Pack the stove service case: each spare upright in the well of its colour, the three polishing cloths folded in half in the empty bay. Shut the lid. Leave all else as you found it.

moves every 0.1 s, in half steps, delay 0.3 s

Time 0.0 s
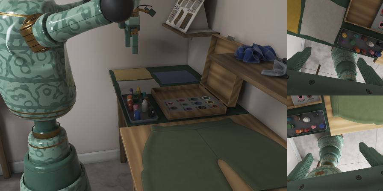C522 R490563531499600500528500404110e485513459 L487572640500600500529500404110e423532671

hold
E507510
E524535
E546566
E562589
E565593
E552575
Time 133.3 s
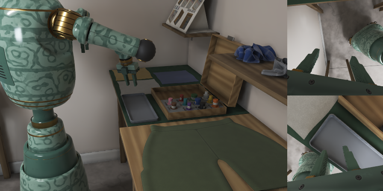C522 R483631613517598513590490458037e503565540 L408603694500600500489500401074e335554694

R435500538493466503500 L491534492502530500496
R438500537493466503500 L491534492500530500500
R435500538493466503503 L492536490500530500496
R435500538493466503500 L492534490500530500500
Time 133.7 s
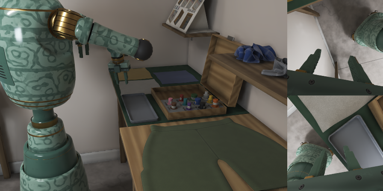C522 R469632621511599511598491483040e500567553 L406611692500600500466500406066e333559692

R435502538493466503500 L494534491500530500497
R438502537493466503500 L493534493500530500500
R440500537493466503500 L493532493500528500497e492524488
R444500534495468503500 L493528493500524500500
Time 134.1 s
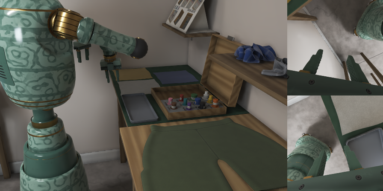C522 R454632631506599508599493512043e492569569 L405620690500600500443500418055e332564690

R447500530495472503503 L493526493500522500497
R452500527495476503500 L495522493500520500500
R458500524496478501500 L495520493500518500500
R465500522498480502500 L495518495500516500500
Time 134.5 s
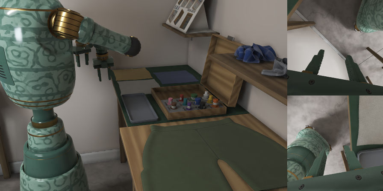C522 R442632638503600504593496536043e484569580 L403626689500600500428500430049e330568688

R468500516498484502500 L495516495500514500497
R475500513498488502500 L497512495500512500500
R482500511498490502500 L498508498500508500500
R489498506500494500500 L498504500500504500500
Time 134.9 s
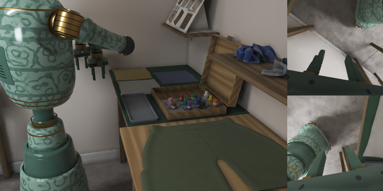C522 R434633643501600501587498549046e479569586 L403630688500600500420499439049e330570688

hold
hold
hold
hold
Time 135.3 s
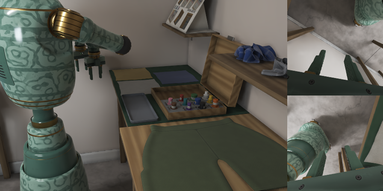C522 R430633645500600500583500555046e475570589 L402632688500600500417500445046e329571687

hold
B502500498
B505500494
B509500489
B512499485
B515499481
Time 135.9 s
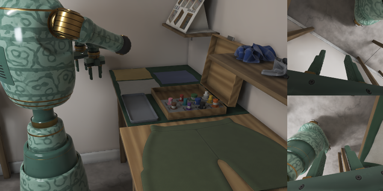C522 R430632645500600500583499555046e475570589 L402632688500600500417500445046e330571687

B518499478
B521499475
B523499472
B525499469
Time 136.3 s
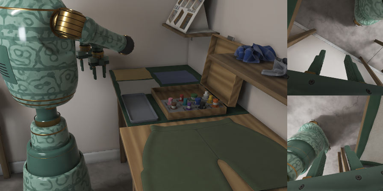C522 R437633646500600500586500552046e480570588 L411632690500600500414500448046e338571692

B526499467
B528498466
B528498465
B529498465
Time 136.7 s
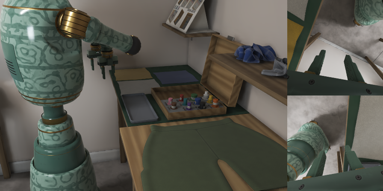C522 R452632648500600500590500543046e491570585 L431632694500600500410500457046e361571704

L500500498 B528499465
B528499466
B526499468
B525499470
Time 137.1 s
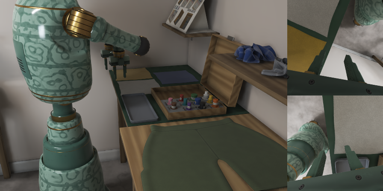C522 R469633648500600500594500534046e501570581 L453632695500600500406500466046e385571713

B523499472
B520499475
B518499478
B514499482
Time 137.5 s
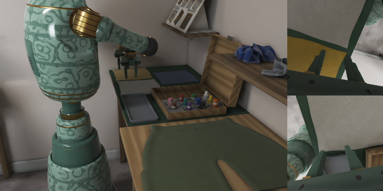C522 R483633647500600500597500526046e508570578 L470633695500600500403499474046e401571718

B511499487
B508500491
B504500495
hold
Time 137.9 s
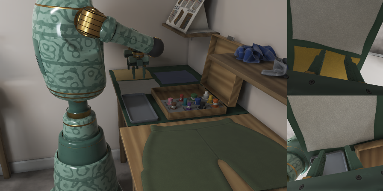C522 R494633645500600500598500519046e514570575 L484633694499600500402499481046e417571721

hold
hold
hold
hold
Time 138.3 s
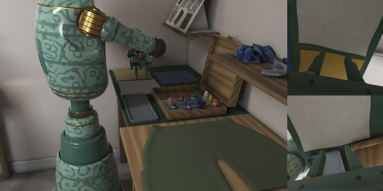C522 R497633644500600500598500517046e516570574 L488633694500600500402499482046e421571722

E509500
E532502
E565505
E596507
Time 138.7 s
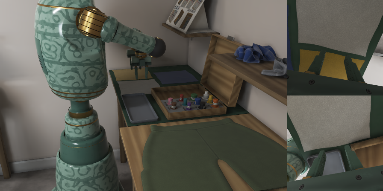C522 R497633644500600500598500517046e516570574 L488633694500600500402500482046e421571722

E614509
E616509
E599508
E566505
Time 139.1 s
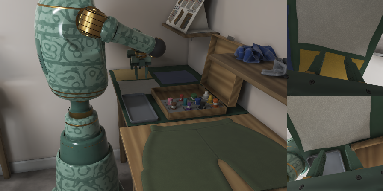C522 R497633644500600500598500518046e516570574 L488633693500600500402500482046e421571722

hold
hold
hold
hold
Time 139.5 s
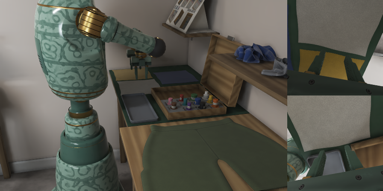C522 R497633644500600500598500518046e516570574 L488632693500600500402500482046e421571722

hold
hold
R498516499 L500516500
R499536497 L501534498
R499548497 L501546498
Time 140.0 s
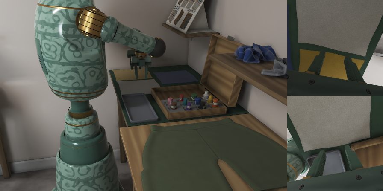C522 R497633644500600500598500517046e516570574 L488632693500600500402500482046e421571722

R501550498498498499500 L498548499
R501550498 L499546497
R501546498 L498544499
R501540498 L500538500
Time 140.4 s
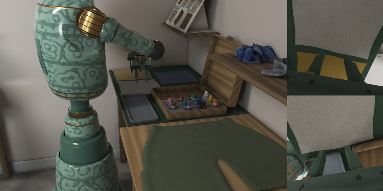C522 R496639643500600500598500518046e514573574 L488639693499600500402499482046e421574720

R498532499 L501530498
R498524499 L500524500
R498518499 L498518499
R500510500
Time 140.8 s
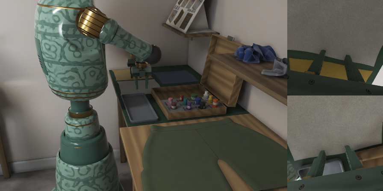C522 R497650643501600499598500518046e510579574 L488649693500600500402500483046e421579717

L500502500
hold
hold
hold
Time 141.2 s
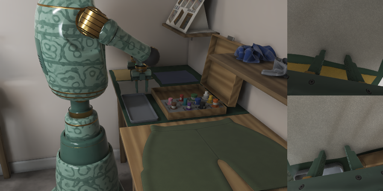C522 R496653643501600499598500519046e509580574 L488652693500600500402500483046e421580717

hold
L499498497
L499496497
hold
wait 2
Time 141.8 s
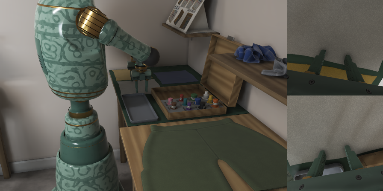C522 R496653643501600499598500519046e509580574 L488652693500600500402500483046e421580717

R500500500 L500500500
R500502500 L500502500
R500504500 L500504500
R498506499 L498506499
R498506499 L498506499
R500504500 L500506500
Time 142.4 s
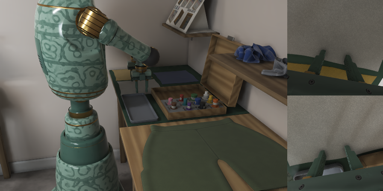C522 R496654643501600499598500518046e509581574 L488652693500600500402500483046e421580717

R501504498 L500504500
R501506498 L500506500
hold
hold
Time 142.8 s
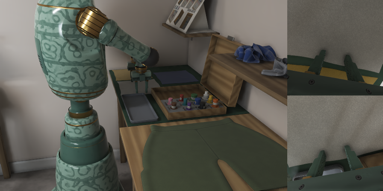C522 R496654643500600499598500519046e508581574 L488653693500600500402500483046e421581716

R501504498 L500504500
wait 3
R501504498500500500495 L500504500500500500495
hold
R501504498500500500495 L500506500
hold
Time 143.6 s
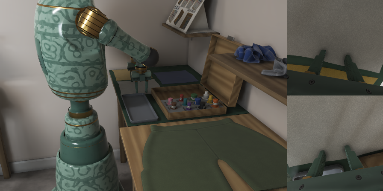C522 R496654643500600499598500518046e508581574 L488653693500600500402500483046e421581716

R503506499500500500494 L498504499500500500494
hold
hold
R501504498 L498506499
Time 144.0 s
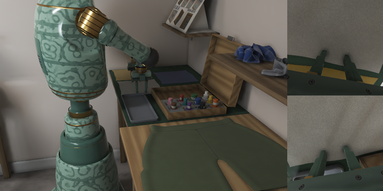C522 R496655643500600499598500519041e508581574 L488653693500600500402501483035e421581716

R501504498498500499494 L500506500499500502495
hold
hold
L498504499
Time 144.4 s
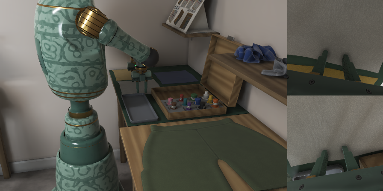C522 R496654643500600499598500519030e508581574 L488654693500600500402500483031e421581716

R500504500500500500495 L497504501500500500494
hold
L497506501
hold
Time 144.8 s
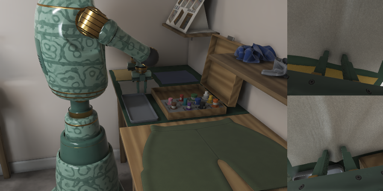C522 R496655643500600499598500519025e508581574 L488653693500600500402500483025e421581716

R501506498501500498495 L497506501499500502496
hold
R501504498
L497506501500500500500
R501506498500500500494 L497506501500500500494
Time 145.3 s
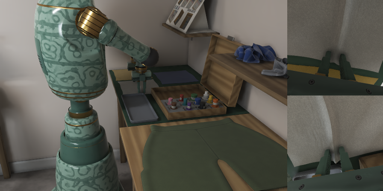C522 R496655643500600499598500519021e508581574 L488653693501600500402500483021e421581716

hold
R503504499
hold
R503504499500500500495 L497506501501500503494
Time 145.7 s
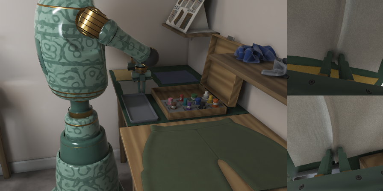C522 R496655643500600499598500519015e508581574 L489653693501600500402501482016e421581716

hold
R501506498
L497504501500500500500
R501504498500500500497 L497506501500500500497
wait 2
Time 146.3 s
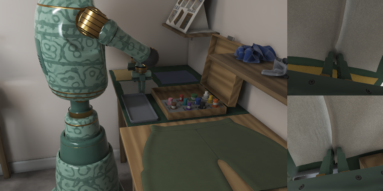C522 R496655643500600499598500519010e508581574 L489653693500600500402500482011e421581716

R503506499
R503506499499500497495 L497506501499500502495
hold
R501504498
